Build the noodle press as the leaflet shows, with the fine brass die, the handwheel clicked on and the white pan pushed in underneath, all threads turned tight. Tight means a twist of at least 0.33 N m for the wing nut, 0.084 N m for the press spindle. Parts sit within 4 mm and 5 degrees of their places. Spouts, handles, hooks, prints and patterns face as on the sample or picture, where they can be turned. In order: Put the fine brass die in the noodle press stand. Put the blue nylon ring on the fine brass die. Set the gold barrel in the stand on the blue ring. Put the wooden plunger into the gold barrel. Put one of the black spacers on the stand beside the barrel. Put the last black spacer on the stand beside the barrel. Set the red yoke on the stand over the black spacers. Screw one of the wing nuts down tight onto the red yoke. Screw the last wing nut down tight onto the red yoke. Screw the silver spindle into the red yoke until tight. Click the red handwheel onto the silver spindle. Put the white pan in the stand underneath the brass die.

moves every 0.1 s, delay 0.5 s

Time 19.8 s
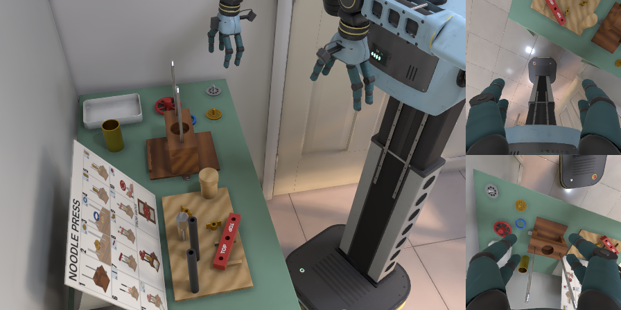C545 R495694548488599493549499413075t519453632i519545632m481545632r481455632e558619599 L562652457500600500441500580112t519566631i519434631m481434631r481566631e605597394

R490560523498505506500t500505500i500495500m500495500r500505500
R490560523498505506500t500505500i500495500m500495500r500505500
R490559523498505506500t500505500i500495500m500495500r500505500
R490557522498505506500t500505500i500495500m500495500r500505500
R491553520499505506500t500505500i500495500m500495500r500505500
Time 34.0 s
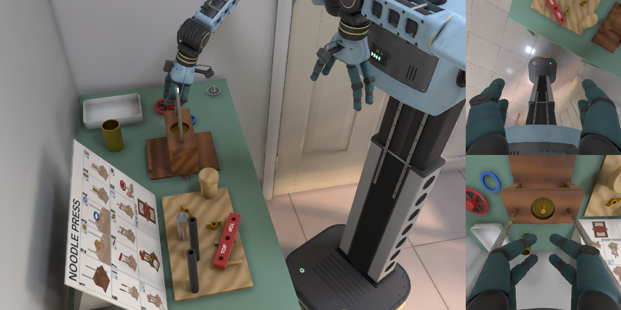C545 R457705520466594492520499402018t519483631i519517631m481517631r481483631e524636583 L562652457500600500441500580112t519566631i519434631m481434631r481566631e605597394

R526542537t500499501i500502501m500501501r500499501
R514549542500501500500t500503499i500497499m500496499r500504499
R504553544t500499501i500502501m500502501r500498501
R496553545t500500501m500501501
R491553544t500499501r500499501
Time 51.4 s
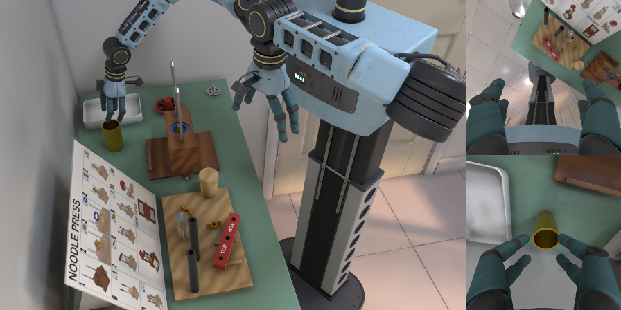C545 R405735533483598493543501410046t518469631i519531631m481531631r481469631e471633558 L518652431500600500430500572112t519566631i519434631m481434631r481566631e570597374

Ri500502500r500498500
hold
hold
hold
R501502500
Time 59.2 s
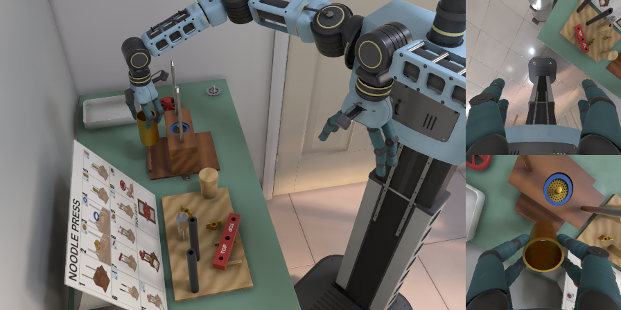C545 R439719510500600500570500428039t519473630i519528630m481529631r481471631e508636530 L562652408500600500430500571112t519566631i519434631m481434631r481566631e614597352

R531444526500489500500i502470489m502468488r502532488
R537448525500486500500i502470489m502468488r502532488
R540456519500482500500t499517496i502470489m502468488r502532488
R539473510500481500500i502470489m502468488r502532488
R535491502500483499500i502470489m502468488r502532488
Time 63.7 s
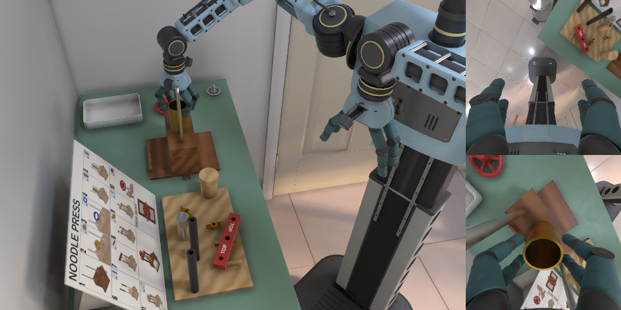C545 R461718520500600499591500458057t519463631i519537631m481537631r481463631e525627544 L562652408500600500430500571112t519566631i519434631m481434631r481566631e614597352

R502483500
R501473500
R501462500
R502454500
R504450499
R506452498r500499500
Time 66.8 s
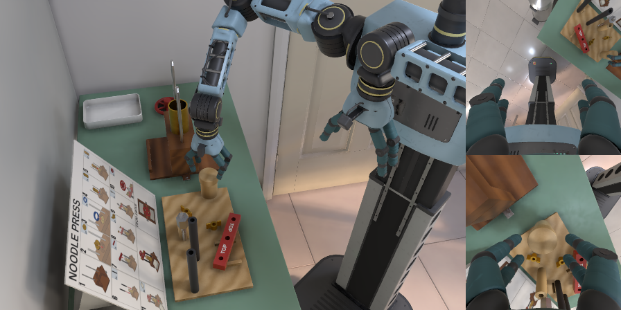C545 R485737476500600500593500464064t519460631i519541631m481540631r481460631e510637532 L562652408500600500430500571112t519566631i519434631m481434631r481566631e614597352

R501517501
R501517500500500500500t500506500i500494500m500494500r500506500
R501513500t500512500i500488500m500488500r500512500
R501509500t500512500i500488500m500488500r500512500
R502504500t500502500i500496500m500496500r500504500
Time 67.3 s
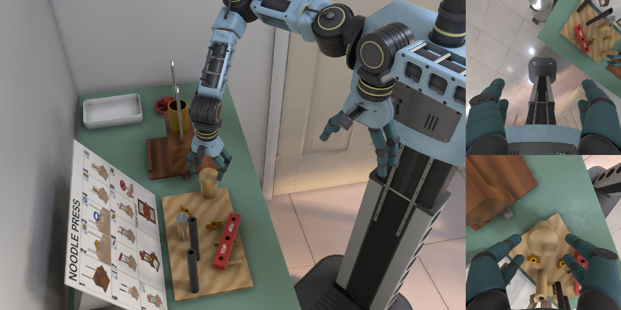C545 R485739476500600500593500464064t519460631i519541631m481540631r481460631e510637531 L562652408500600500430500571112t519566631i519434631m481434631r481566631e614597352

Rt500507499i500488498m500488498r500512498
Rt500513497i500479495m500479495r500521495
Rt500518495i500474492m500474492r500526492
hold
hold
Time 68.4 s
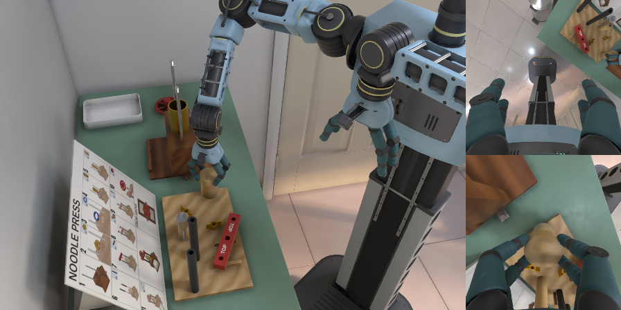C545 R485746476500600500593500464038t519473630i519527631m481528631r481472631e508640529 L562652408500600500430500571112t519566631i519434631m481434631r481566631e614597352

R502478508
R503466518
R504457527500499500500
R504450535e535472532
R505447539e542472533
R504446541500499500500
R504446542
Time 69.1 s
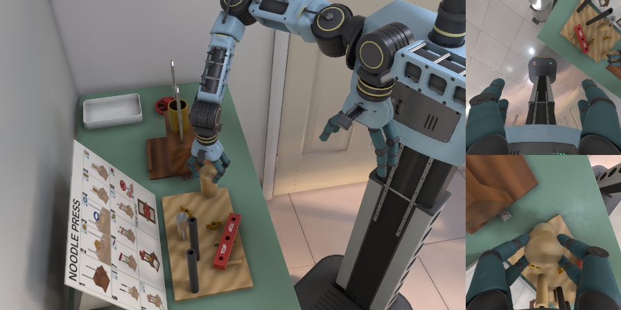C545 R485742477500600500593500464038t519473630i519527631m481528631r481472631e509638531 L562652408500600500430500571112t519566631i519434631m481434631r481566631e614597352

R502447542
R499447542500499499500
R492448540
R484450538500498500500
R471455534e510500503
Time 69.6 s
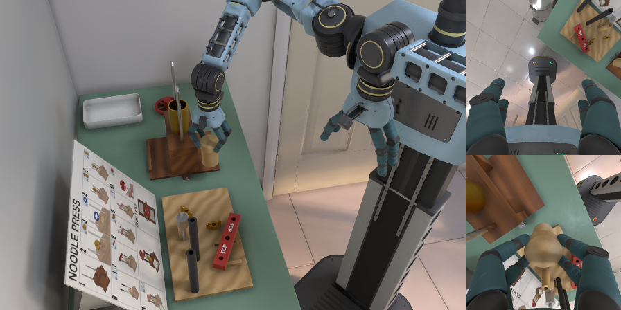C545 R486720492499600500594501465038t519473630i519527631m481528631r481472631e529624546 L562652408500600500430500571112t519566631i519434631m481434631r481566631e614597352

R461461530
R452472525501499500500
R450482521
R458491515
R470496510
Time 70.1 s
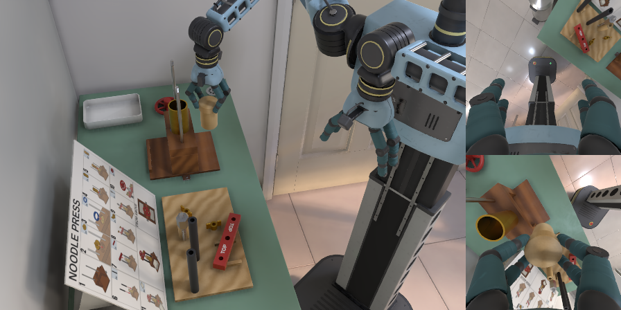C545 R484701508500600499594500466038t519473630i519527631m481528631r481472631e542618550 L562652408500600500430500571112t519566631i519434631m481434631r481566631e614597352

R484498505
hold
hold
hold
hold
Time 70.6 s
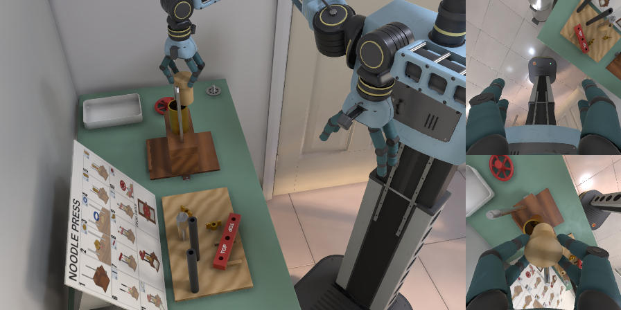C545 R464689519501600500595499468038t519473630i519527631m481528631r481472631e533621548 L562652408500600500430500571112t519566631i519434631m481434631r481566631e614597352

hold
hold
R502502500
R502505500499500500500
R502510500
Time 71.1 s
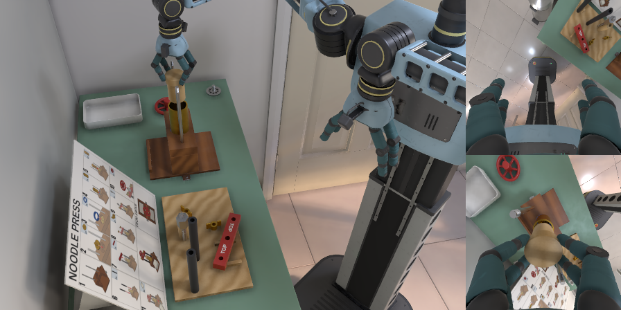C545 R461689520500600500595500468038t519473630i519527631m481528631r481472631e532622547 L562652408500600500430500571112t519566631i519434631m481434631r481566631e614597352

R502513500
R502514500
R502515500
R502519500
R502525500500500500500
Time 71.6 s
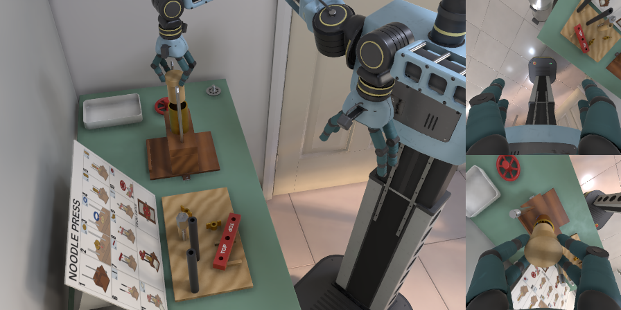C545 R461690520500600500595500468038t519473630i519527631m481528631r481472631e532622547 L562652408500600500430500571112t519566631i519434631m481434631r481566631e614597352

R502529501
R502531500
R502528500
R502523500
R502515500
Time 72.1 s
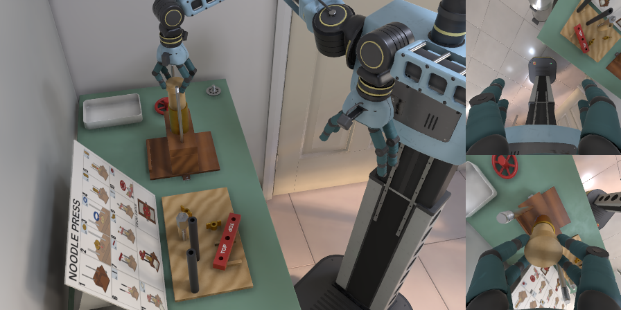C545 R461697520500600499595500468038t519473630i519527631m481528631r481472631e531623546 L562652408500600500430500571112t519566631i519434631m481434631r481566631e614597352

R502508500
hold
hold
hold
R501499500t500511498i500482495m500481495r500519495
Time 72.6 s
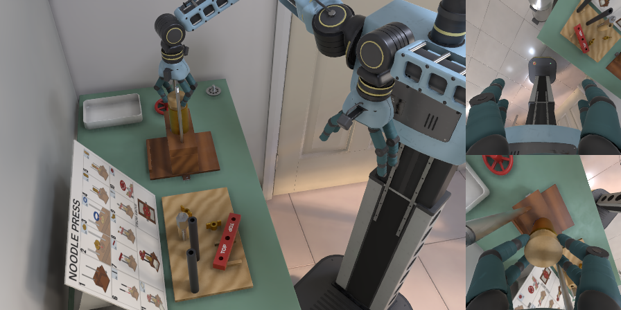C545 R461710520500600499595499468038t519473630i519527631m481528631r481472631e527625545 L562652408500600500430500571112t519566631i519434631m481434631r481566631e614597352

Rt500504500i500494499m500493499r500506499
Rt500499500i500501500m500501500r500499500
Rt500497500i500503500m500503500r500497500
Rt500495500i500505500m500505500r500495500
Rt500492500i500508500m500507500r500493500
Rr500494500
R502499500t500497500i500504500
Ri500501500m500501500r500499500
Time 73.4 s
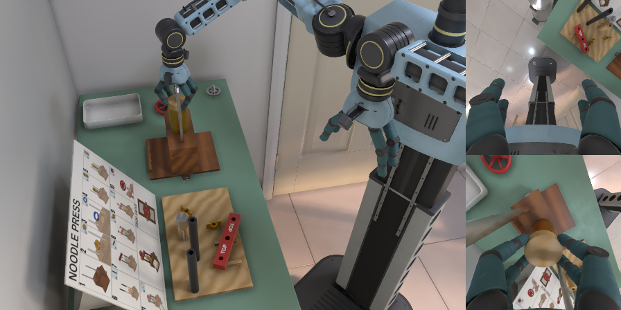C545 R461712520500600499595500468042t519471631i519529631m481530631r481471631e527625545 L562652408500600500430500571112t519566631i519434631m481434631r481566631e614597352

hold
hold
R502496500
R502492500
R501481500
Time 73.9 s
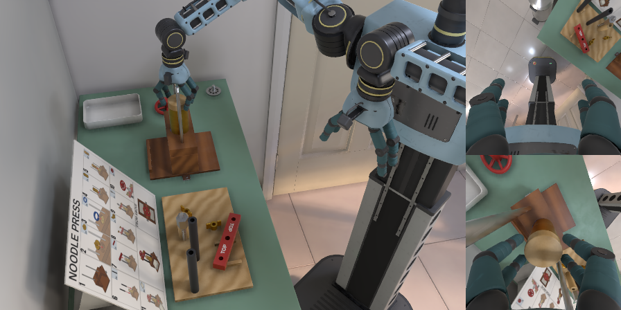C545 R461712520500600499595500468056t519464631i519536631m481536631r481464631e527625545 L562652408500600500430500571112t519566631i519434631m481434631r481566631e614597352

R501471500
R502459500e510497505
R504454497500501500500
R508459490500505500500
R512470481500509499500t499501500i500498500m500498500r500502500
R512487468500515499500t499505500i500493499m500493499r500507499
R507500457500519499500t500501500i500499500m500499500r500501500
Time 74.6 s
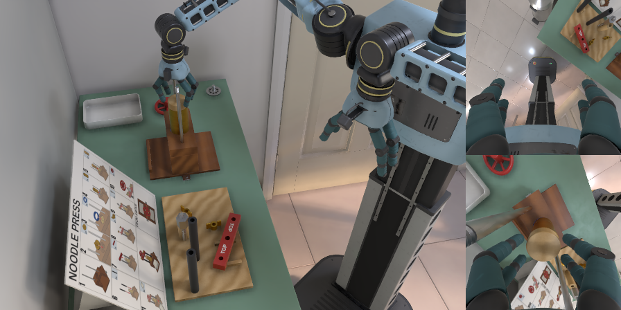C545 R461707520500600500595500468056t519464631i519536631m481536631r481464631e528624545 L562652408500600500430500571112t519566631i519434631m481434631r481566631e614597352

R497508448500522500500t500505499i500492499m500492499r500508499
R489511445500523500500t500500501i500501500m500501500r500499500
R487512442499524500500t500500501i500501501
R490512441499524500500t500500501i500502501m500502501r500498501
R497512441499524501500
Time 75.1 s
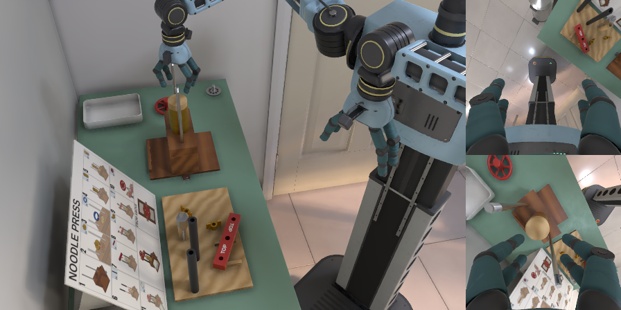C545 R463692515500600500591500459053t518465631i519534631m481534631r481466631e532622547 L562652408500600500430500571112t519566631i519434631m481434631r481566631e614597352

R502511441500524501500i500498500m500498500r500501500
R507510442500524501500i500499500m500499500r500501500
R509510442500524500500t500501500i500499500m500499500r500501500
R511510443499524500500t500505499i500494499m500494499r500506499
R512510443499524500500t500501500i500499500m500499500r500501500
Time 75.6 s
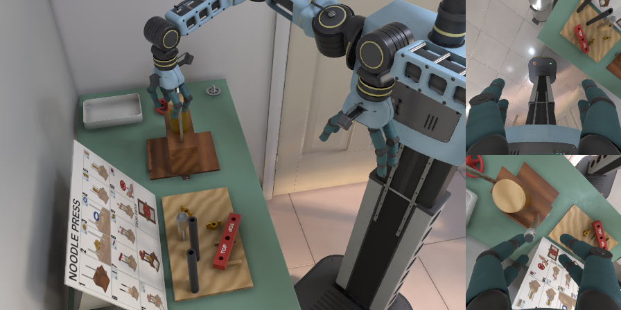C545 R459697490501600500571499429049t518467631i519533631m481533631r481467631e516629537 L562652408500600500430500571112t519566631i519434631m481434631r481566631e614597352

R513510443500524501500t500504499i500493499m500493499r500506499
R513510443500523501500t500501500i500499500m500499500r500501500e480516462
R514510443500523500500t500501500i500500501m500501500r500500501
R513510444499524500500i500501501m500501501r500499501
R514510444499524500500
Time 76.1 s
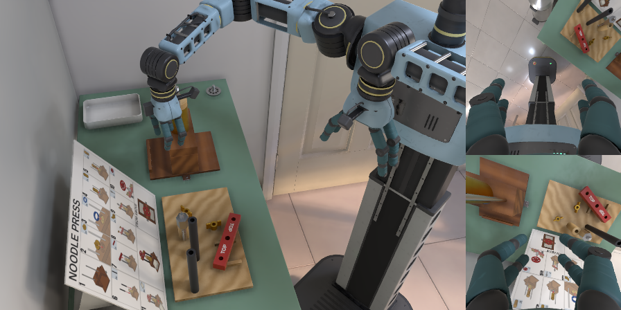C545 R461702465500600500542500409043t518470631i519530631m481530631r481470631e505637525 L562652408500600500430500571112t519566631i519434631m481434631r481566631e614597352

R514510444499524501500t500501500i500498500m500499500r500502500
R514510444500524501500i500499500r500501500
R514511444500524501500i500498499m500498499r500502499
R514511444500523500500t500504500i500493499m500493499r500507499
R514512444499523500500t500501500i500499500m500499500r500501500
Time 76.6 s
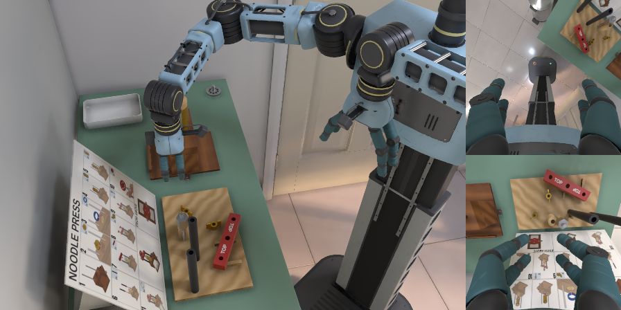C545 R465706443500600500512500401040t518472631i519528631m481528631r481471631e498643512 L562652408500600500430500571112t519566631i519434631m481434631r481566631e614597352

R514512446499523501500t500504499i500494499m500494499r500506499e503509448
R513512450499522501500t500500501i500502500m500502500r500499500
R511510460499517501500t500499500
R508507472499512501500m500503501
R505504485
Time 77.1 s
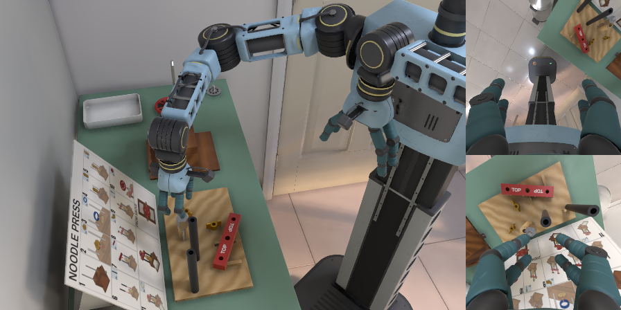C545 R470712417501600501474501403034t518474631i519524631m481525631r481475631e495651487 L562652408500600500430500571112t519566631i519434631m481434631r481566631e614596352

hold
hold
hold
R501500501500500500500
Rt500501500
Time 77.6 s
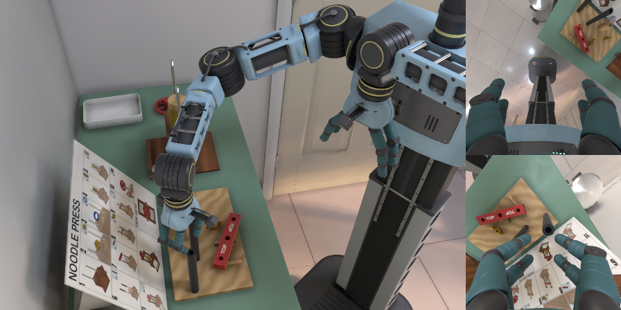C545 R474716400500600500451501413035t518474631i519525631m481525631r481475631e497653473 L562652408500600500430500571112t519566631i519434631m481434631r481566631e614597352

hold
R501501500
R501504501
R501509501
R501515501
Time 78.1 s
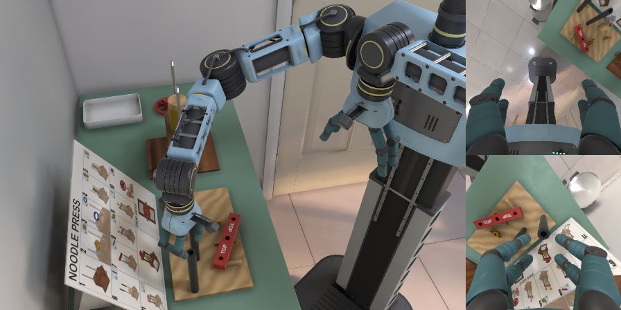C545 R474717398500600500449500414035t518474631i519526631m481526631r481475631e497654471 L562652408500600500430500571112t519566631i519434631m481434631r481566631e614597352

R501520500
R501522500
R501520501500501500500t500504501i500496501m500495500r500504501
R502514500
R502508501t500505500i500495500m500495500r500504500
R502504500t500506500i500494500m500495500r500506500
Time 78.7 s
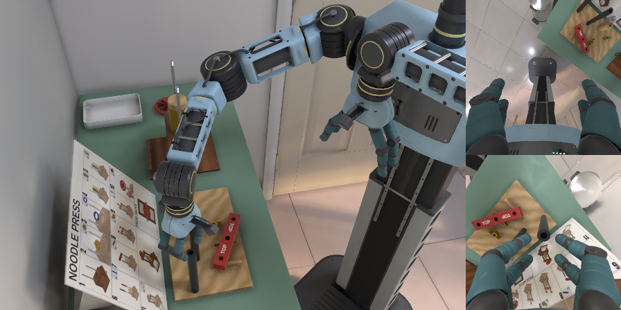C545 R474720398500600500449500414035t518475631i519526631m481526631r481475631e498655471 L562652408500600500430500571112t519566631i519434631m481434631r481566631e614597352

Rt500503500i500497500m500497500r500503500
Rt500505499i500492498m500492498r500508498
Rt500503500i500496500m500495500r500504500
Rt500507498i500491497m500492497r500509497
Rt500512495i500482493m500485494r500516494
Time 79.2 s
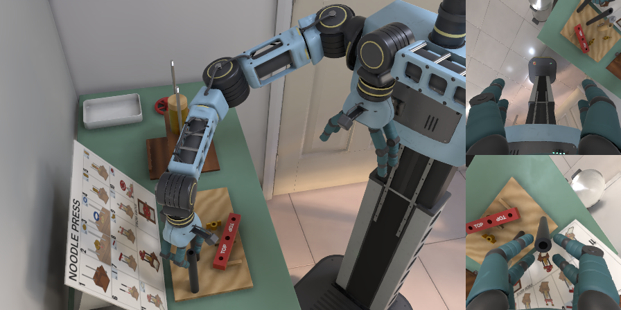C545 R474728398500600500448500415026t518479631i519521631m481521631r481479631e499658469 L562652408500600500430500571112t519566631i519434631m481434631r481566631e614597352

Rt500516493i500476489m500480490r500520490
Rt500513494i500479490m500487493r500513493
Rt500512495i500480491m500492496r500508496
Rt500511496i500481492m500493497r500507497
Rr500506497
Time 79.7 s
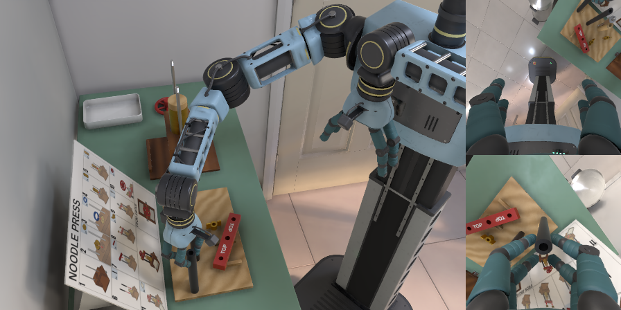C545 R474728398500600500448500415017t518484631i519517631m481512629r481488630e499658469 L562652408500600500430500571112t519566631i519434631m481434631r481566631e614597352

Rm500494497
Ri500482493r500506497
Rt500510497i500483494m500495498r500505498
R501497501
R501493501i500484494
R501486502500502500500t500509497i500485494m500497499r500503499
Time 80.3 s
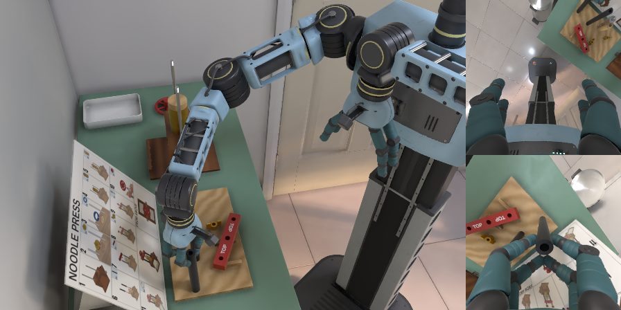C545 R474728398500600500448500415015t518485630i519517631m481506627r481494627e499658469 L562652408500600500430500571112t519566631i519434631m481434631r481566631e614597352

R500478504500504500500t500508497i500487495m500498499r500502499
R497466510500509500500t500507498i500488496m500499500r500501500
R493457516500514500500t500506498i500489496m500501500r500499500
R488449524500518500500i500490496e490480523
R486448531500521500500t500505499i500491497m500502501r500499501e490478527
R484447537500523500500r500499501
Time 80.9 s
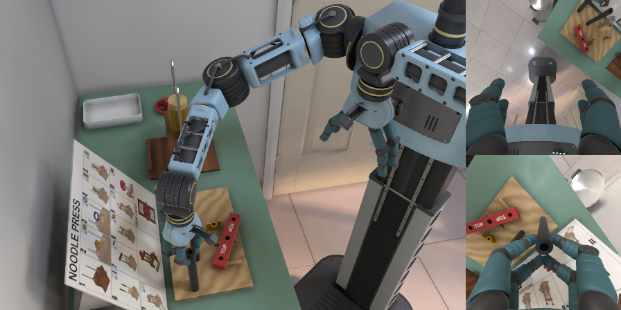C545 R474726398500600500447500415016t518485631i519517631m481507627r481494628e498657471 L562652408500600500430500571112t519566631i519434631m481434631r481566631e614597352

R485449542501524500500t500506498m500500501
R486451546501524499500t500506498m500501500
R489453549501523499500t500505499i500493498m500502501r500498501
R493455551500523499500t500503499i500494498m500503501r500497501
R496456553500523500500i500495498m500504501r500496501
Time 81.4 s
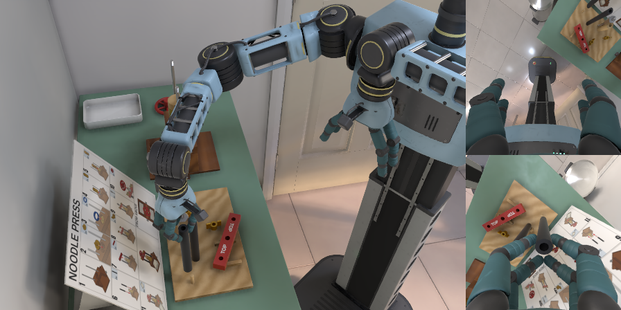C545 R470707407500600499430499429016t518484631i519517631m481508628r481492628e494649482 L562652408500600500430500571112t519566631i519434631m481434631r481566631e614596352

R499458554501524500500t500503499i500496499
R501459555501524500500m500503501r500497501
R503460556501524499500t500505498i500492497m500498499r500501499
R504461557501524499500t500506498i500490497m500496499r500504499
R504463558501524499500i500489496m500495498r500505498
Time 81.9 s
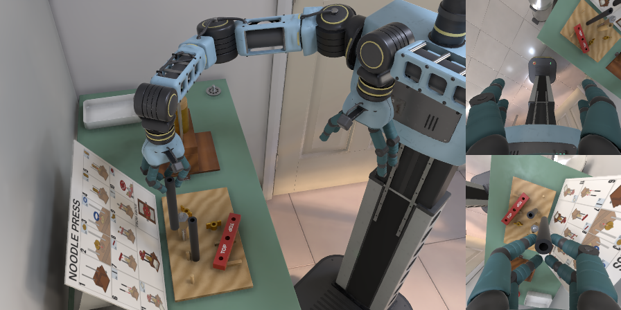C545 R465689424500600499411500454017t518484632i519517631m481510629r481491629e494643495 L562652408500600500430500571112t519566631i519434631m481434631r481566631e614597352

R504464559501524499500t500507498i500488496m500495498r500505498
R503465560500523499500i500489496m500497499
R503466560500523500500t500506498i500490497m500499500r500501500
R503467560500523500500t500505498i500491497m500501501r500499501
R503468561501524500500t500504499i500492498m500503501r500497501
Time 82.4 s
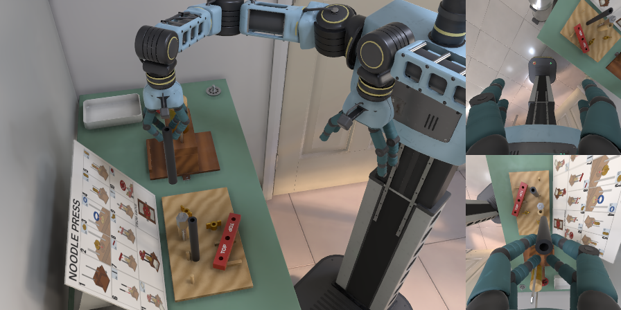C545 R465671450500600499401500490016t518484631i519517631m481511629r481490629e500635517 L562652408500600500430500571112t519566631i519434631m481434631r481566631e614597352

R503469562501524499500i500493498m500503501r500497501
R502471562501524499500t500503499i500494498m500503501r500497501e527487524
R502473563501524499500m500503501r500497501e529483523
R501476564501524500500e531478521
R501481566501523500500t500504499m500501500r500499500e535475520
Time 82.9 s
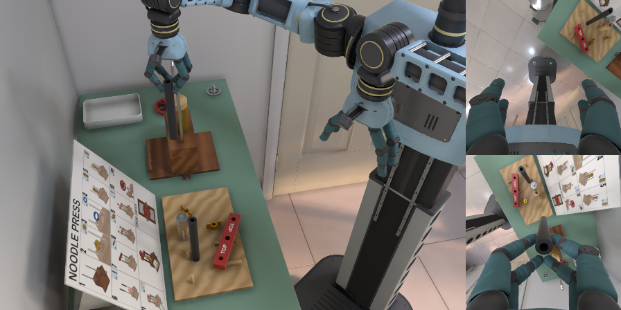C545 R465658472500600499402500520016t518485631i519517631m481508628r481492628e509630530 L562652408500600500430500571112t519566631i519434631m481434631r481566631e614597352

R500487567500523500500t500506498i500491497m500498499r500502499e536469516
R499492567500523500500i500490497m500496499r500504499e538465512
R499496567501523500500t500507497i500489496r500504498e535462506
R498499564501523501500m500497499r500503499e529464501
R498501560501521501500t500506498i500490496e520474499
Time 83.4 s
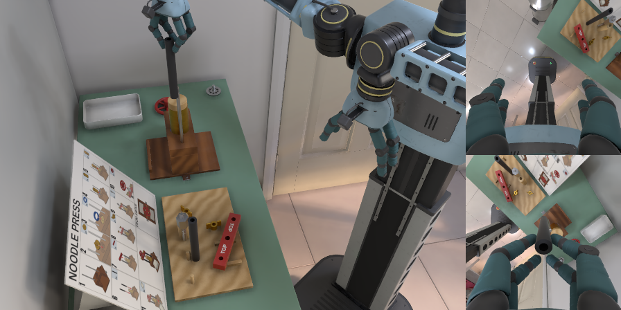C545 R466646499500600499415501553017t518484631i519517631m481512630r481489630e521624541 L562652408500600500430500571112t519566631i519434631m481434631r481566631e614597352

R499502548501517501500i500491497m500500499r500500501
R500502534501511501500i500490496m500499500r500501500
R500502519501506501500
R501500508
R502500502501501500500
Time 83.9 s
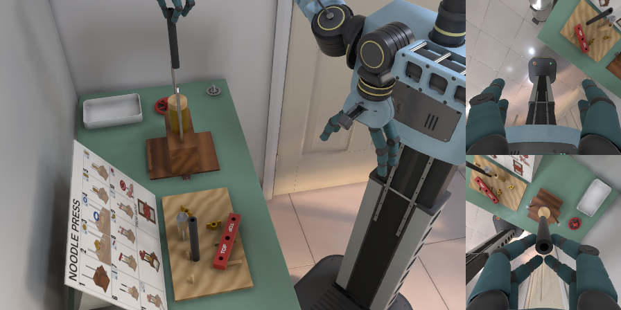C545 R465643529501600499440501580016t518485631i519517631m481509629r481492628e538608545 L562652408500600500430500571112t519566631i519434631m481434631r481566631e614597352

Ri500491497m500501500r500499500
Rt500505498
Ri500492497m500502500r500498500
R501499499i500491497m500501500r500499500
R499500498t500507498i500489496m500498499r500502499
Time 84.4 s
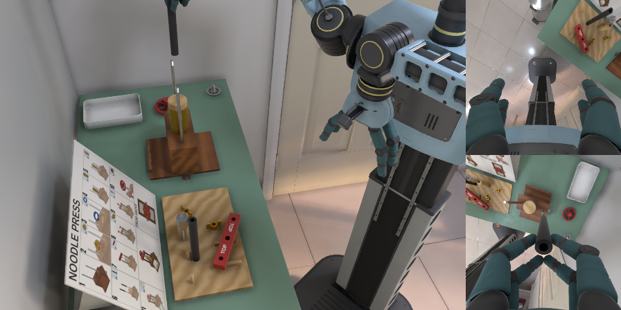C545 R464644541500600499451501587016t518484631i519517631m481508628r481493628e539607545 L562652408500600500430500571112t519566631i519434631m481434631r481566631e614597352

R496501495t500509497i500485495m500494498r500506498
R494502493500500499500t500510497i500484494m500493497r500507497
R493504493m500495498r500505498
R495506495t500509497i500486495m500497499r500503499
R498507497t500508498i500488496m500499500r500501500
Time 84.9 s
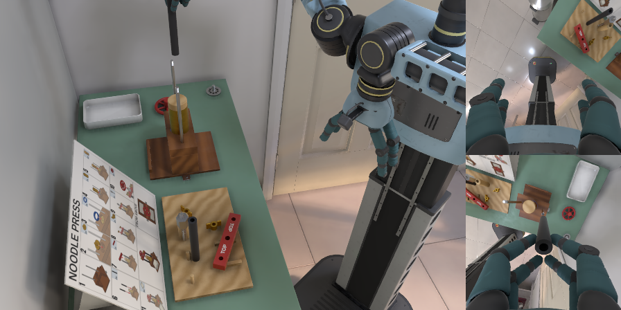C545 R464644541500600500451500587016t518484631i519517631m481509628r481491629e539607545 L562652408500600500430500571112t519566631i519434631m481434631r481566631e614597352

R501507499t500507498i500489496m500501500r500499500
R502507499t500506498i500490496m500501500r500499500
R502507500t500504499i500492498m500503501r500497501
R502506499i500494498m500504501r500497501
R502504500r500497501
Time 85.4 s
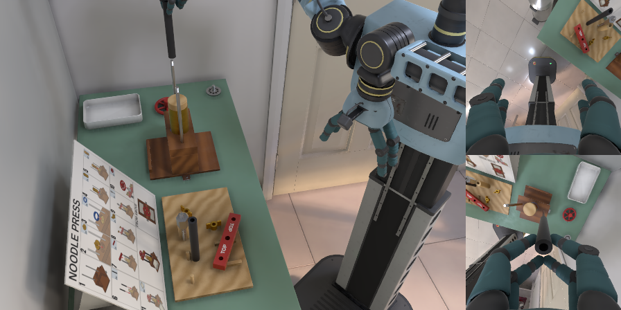C545 R461646539501600500451501587015t518485631i519516631m481507628r481494628e536607544 L562652408500600500430500571112t519566631i519434631m481434631r481566631e614597352

R502502500t500504499r500497501
Rr500499501
Rt500505498i500492497m500499500r500501500
R502499500
hold
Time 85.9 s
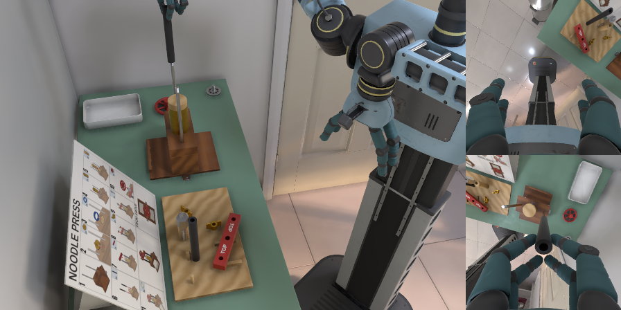C545 R461649538501600500451501587017t518484631i519517631m481510629r481491629e536608545 L562652408500600500430500571112t519566631i519434631m481434631r481566631e614597352

Ri500491497m500499500
Rt500506498i500490497m500498499r500502499
R502500500
R502502500r500502499
R502508500
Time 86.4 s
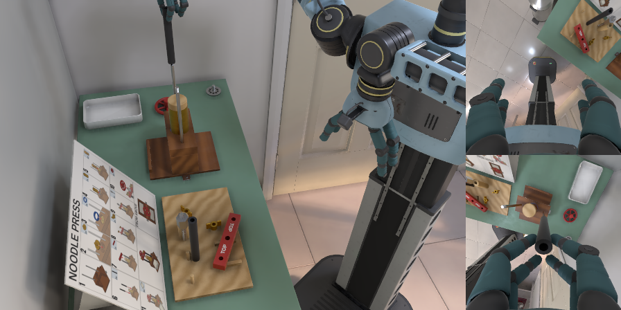C545 R461650538501600500451501587016t518484631i519517631m481511629r481490629e536608545 L562652408500600500430500571112t519566631i519434631m481434631r481566631e614597352

R502514500
R502525500
R502534500
R502545500
R502549500
R502552500i500489496m500499500
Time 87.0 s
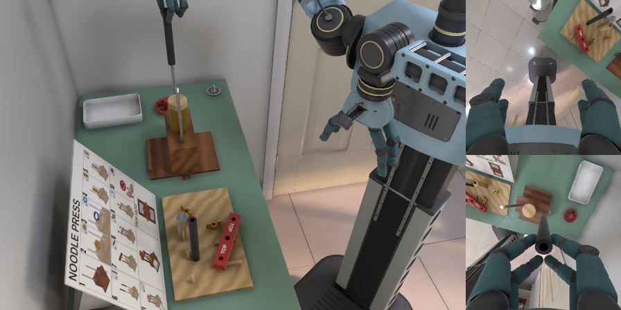C545 R461653538501600500451501587016t518484631i519517631m481509628r481492628e536609545 L562652408500600500430500571112t519566631i519434631m481434631r481566631e614597352

R503553500
R503553500
R503553500i500490496
R502550500
R502546500
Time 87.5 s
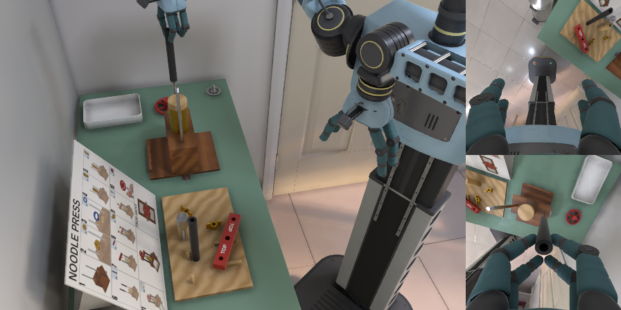C545 R461671538501600500451501587016t518485631i519517631m481509628r481492628e537612546 L562652408500600500430500571112t519566631i519434631m481434631r481566631e614597352

R502536500
R502526500
R502514500
R502507500
hold
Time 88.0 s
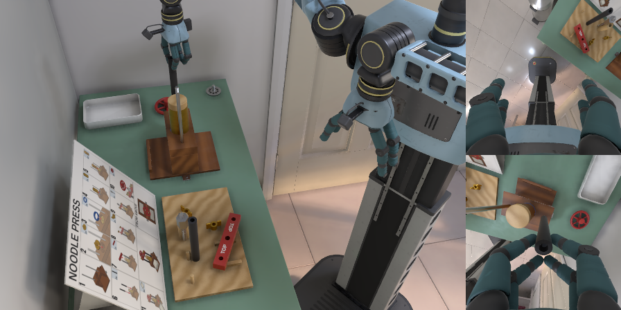C545 R461693538502600500451501587016t518484631i519517631m481508628r481492628e534616546 L562652408500600500430500571112t519566631i519434631m481434631r481566631e614597352

hold
hold
Rt500504499i500493498
Rt500501499i500498499
Rt500499500i500501500m500501500r500499500
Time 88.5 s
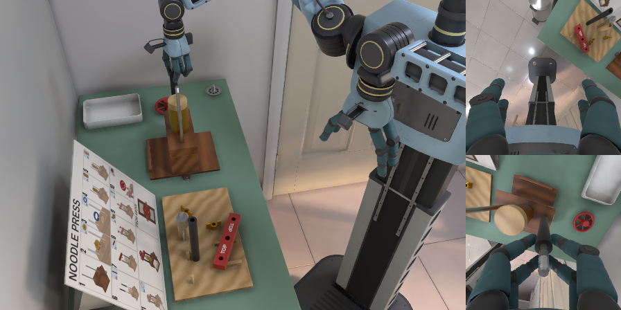C545 R461701538501600500451501587016t518484631i519517631m481508628r481492628e532618546 L562652408500600500430500571112t519566631i519434631m481434631r481566631e614597352

Rt500497500i500503500m500503500r500497500
Rt500495500i500505500m500506500r500494500
Rt500493500i500507500m500511502r500489502
Rt500496500i500503500m500511502r500489502
Rm500508502r500491502
